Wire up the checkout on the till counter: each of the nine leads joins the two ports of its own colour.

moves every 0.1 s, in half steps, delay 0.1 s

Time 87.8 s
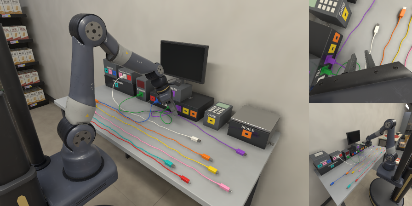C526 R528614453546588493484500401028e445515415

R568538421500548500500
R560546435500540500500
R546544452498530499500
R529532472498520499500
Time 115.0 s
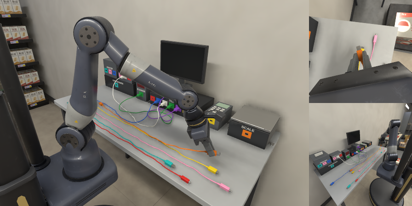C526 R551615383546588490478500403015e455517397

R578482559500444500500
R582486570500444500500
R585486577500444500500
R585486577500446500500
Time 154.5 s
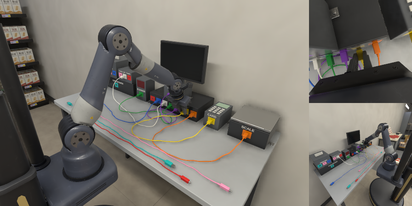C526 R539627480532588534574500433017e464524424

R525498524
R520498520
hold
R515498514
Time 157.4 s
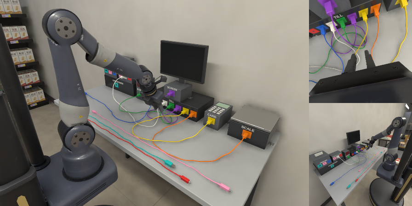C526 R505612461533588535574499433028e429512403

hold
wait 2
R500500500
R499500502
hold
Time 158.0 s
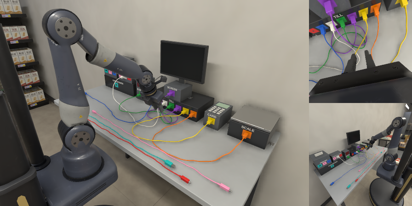C526 R505612461532588535574500433028e429512403

hold
hold
B500504500
B500515500
B500529500
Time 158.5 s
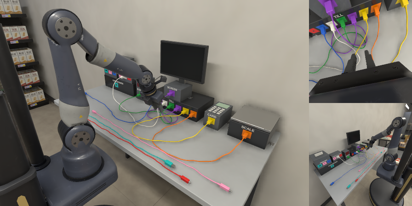C526 R504613462532588535574500433028e427512404

R496500502 B500543499
B500552499
B500556499
B500555499
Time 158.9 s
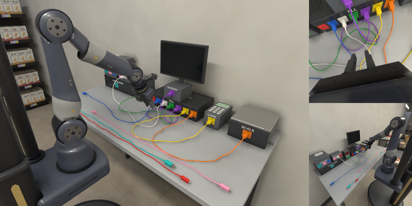C526 R490613475532588535574500432028e412512419

B500550499
B500540499
B500526499
B500512500
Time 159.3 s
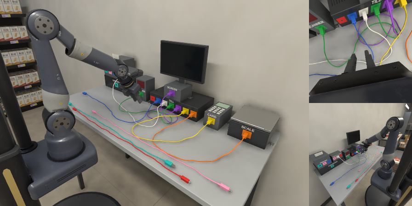C526 R476613488533588535573499432028e400512430

hold
hold
hold
hold
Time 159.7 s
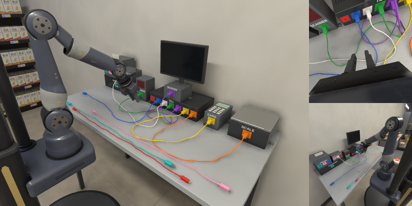C526 R474613490532588535573500432028e398512432

hold
hold
hold
R494500501502498501500
R472500507502488501500
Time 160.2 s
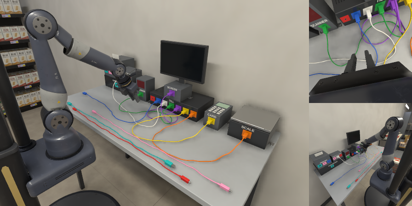C526 R473613490532588535574500433028e398512432

R444502515500478500500
R415502523500466500500
R398502528500458500500
R390502530500456500500
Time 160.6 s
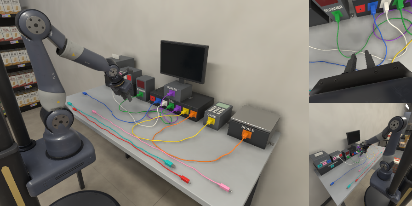C526 R460613494525588541585500448028e393512428

R386502532500454500500
R387502533502454501500
R386504532500454503500
R387504530499454502500
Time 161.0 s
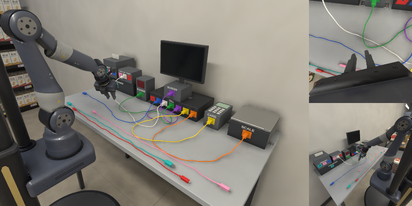C526 R432614502508588547599500484028e387512420

R387502533500454500500
R389502531502454501500
R389502531500454503500
R387504533500454503500
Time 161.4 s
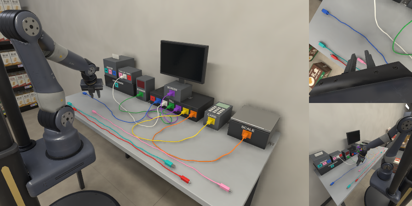C526 R407615509492588546598499518028e390512419

R387504533500454503500
R387504533499454502500
R392506534500454500500
R395520539502454501500
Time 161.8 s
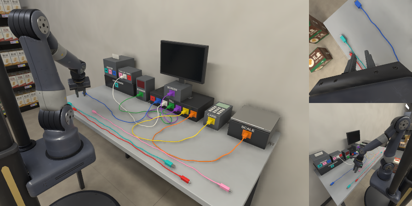C526 R386616516479589541588500547028e393512424

R405534543500458503500
R426542542500464503500
R449542534502472501500
R469532524502482501500
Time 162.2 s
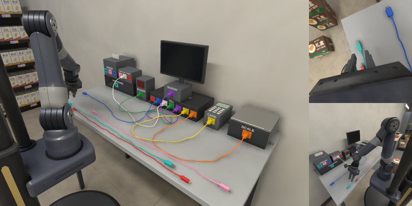C526 R367624525467588533571500570028e392513442

R485518514500492500500
R496506505
hold
hold
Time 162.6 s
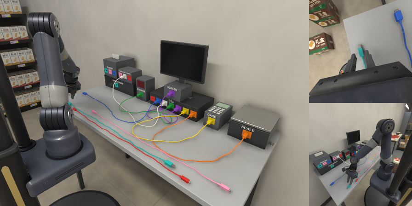C526 R364627528466588531567500574028e391514451

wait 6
R498514503
R494530505
R492532504502498501500
R493528502
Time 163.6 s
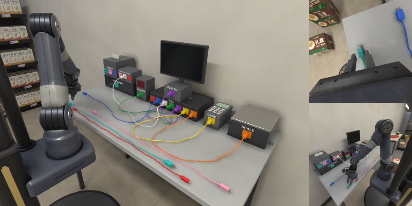C526 R363630528465588531567500574028e390515454

R498522503
R499518502
R500512500
hold
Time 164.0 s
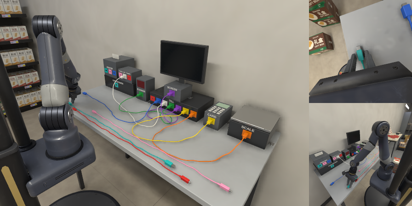C526 R362636529465588532566500575028e389517460

hold
R501500498500500500472
hold
hold
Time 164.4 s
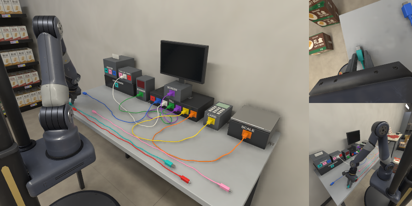C526 R362637529465588532566499575018e389517460

hold
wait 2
R501488498499502502500
R503474500499506502500
R511444508500516500500
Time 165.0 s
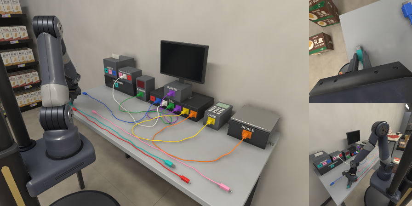C526 R362636529465588531567500575015e389517460

R523424520500528500500
R545436539500540500500
R564460558500550500500
R572474567500556500500
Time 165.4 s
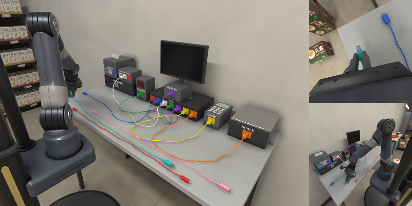C526 R370622536473588539583500556015e391514450

R572476567500556500500
R573476565500556500500
R575476567501558498500
R573478565501558498500
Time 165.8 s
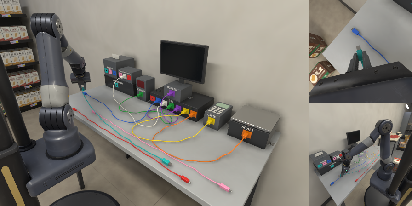C526 R384617549489588546598501522015e392515454

R572476567500558500500
R572478567500556500500
R573478565500556500500
R576480565500556500500
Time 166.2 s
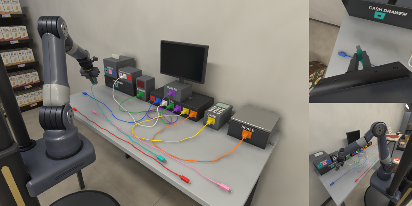C526 R402612566512589545596500473015e394520467

R577486563501554498500
R571492556501548498500
R559494547501540498500
R538496529502524501500
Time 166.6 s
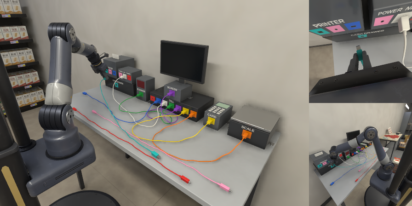C526 R417609578527589538581500442015e396526477

R522498514502512501500
hold
hold
hold
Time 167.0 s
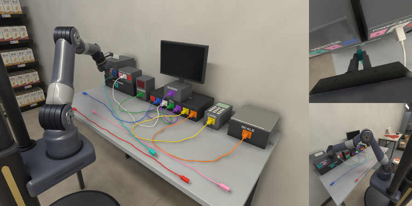C526 R422609582531588535574501432015e397529482

R500498497500500500500
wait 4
R501498498
R501500498
R500514497
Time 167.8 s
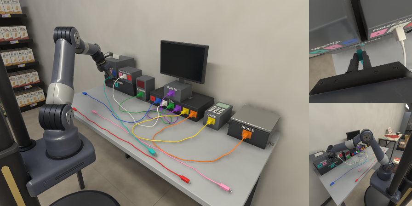C526 R422609582531588535574501432015e397529482

R500534497501500498500
R500554497
R499568494501500498500
R501560496501500498500
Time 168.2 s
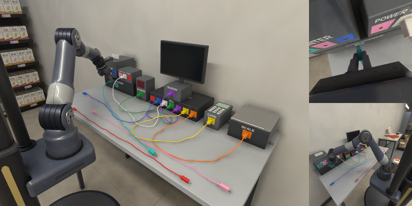C526 R422621582532588535573500432015e397532486

R503542500501500498500
R508524503
R511508508
R512500511
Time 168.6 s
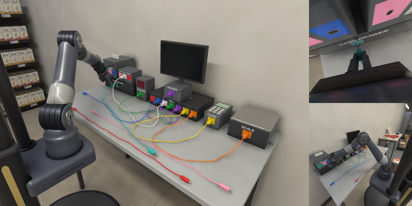C526 R423627583533588535574500432015e398534488

R511498508
R513496510
R513498510
R515498514
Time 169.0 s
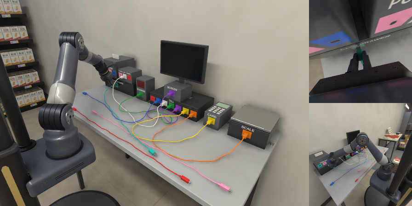C526 R426627586533588535574500432015e399536490

R516498515
R520500520
R522500521
R520500520
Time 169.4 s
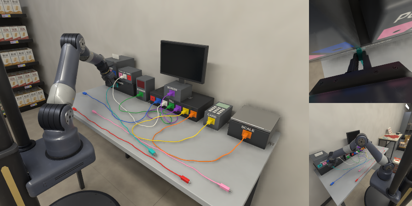C526 R427627587532588534573499432015e400537492

hold
R516500515
R510500510
R505500504
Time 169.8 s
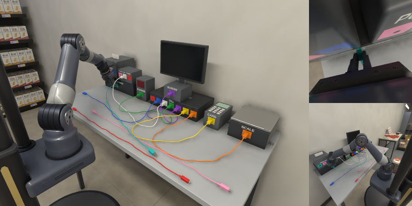C526 R427627587532588534573499432015e400537492

R501500496
R499500494
hold
hold
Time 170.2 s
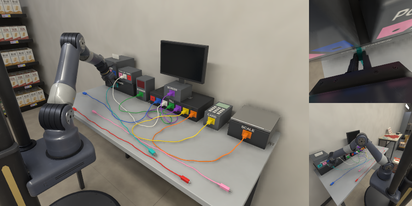C526 R427627587533588536574500432015e400536491

R501498496500500500510
R502498497500500500511
R501498498
R500496497
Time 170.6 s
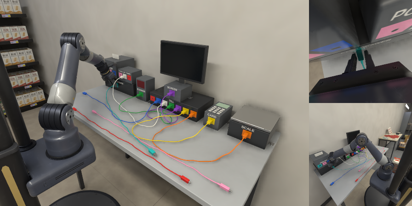C526 R427627587533588536574500432026e400536491

R491480488
R478462479500498500500
R460444467500486500500
R445440463500472500500
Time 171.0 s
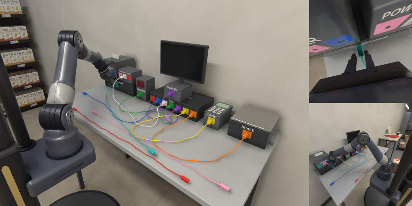C526 R422620583531588537577500436026e397531485

R442456471500460500500
R441478478500450500503
R443490482500444500500
R440492480499442502500
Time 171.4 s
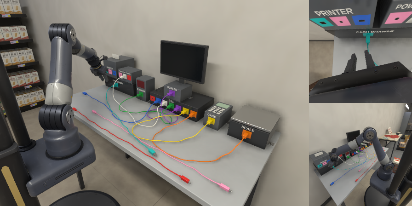C526 R409613578517587546594499467029e395524475

R441498478499444502500
R442502477500444500500
R442504474500444500500
R441506473500444500500
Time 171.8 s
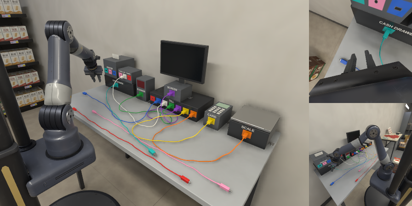C526 R397614574499588548600499504029e395522472

R442508474500444500500
R441510475499442502500
R444520485497444500500
R448534496498444499500
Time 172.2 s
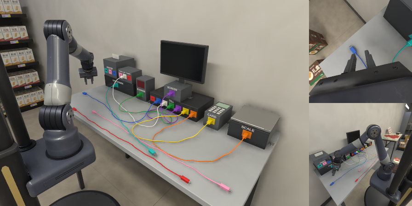C526 R384616569479588542589500545029e394522470

R461544505500452500500
R470544513502462501500
R482534511500474500500
R491520506500486500500
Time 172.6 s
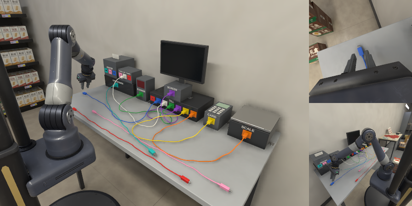C526 R375626571467588533570500572029e394527479

hold
hold
R501498498
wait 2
R497514500500498500500
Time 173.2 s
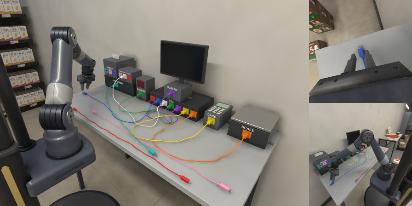C526 R375627572465588532567500574029e394529482

R493528502500496500500
R494530505
R496524502
R497522500
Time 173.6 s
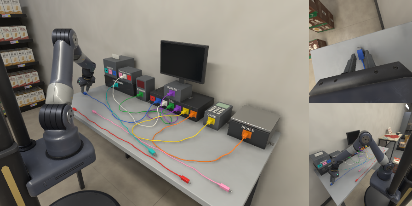C526 R373633573465588531566500575029e393532485

R497520500
R498512499
hold
hold
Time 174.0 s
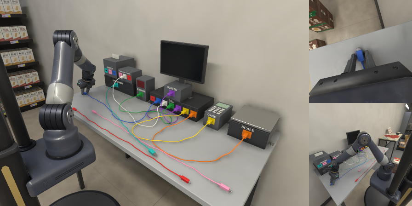C526 R373636573465588531566500575029e393533488

R501500498500500500471
hold
hold
hold
hold
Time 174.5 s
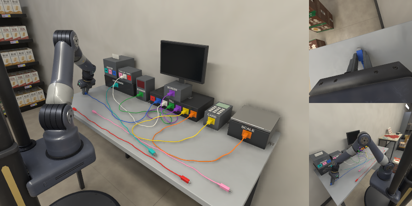C526 R373636573465588531566499575017e393533488

hold
R500486497500502500500
R500466497500506500500
R508434499500516500500
R519414502500528500500
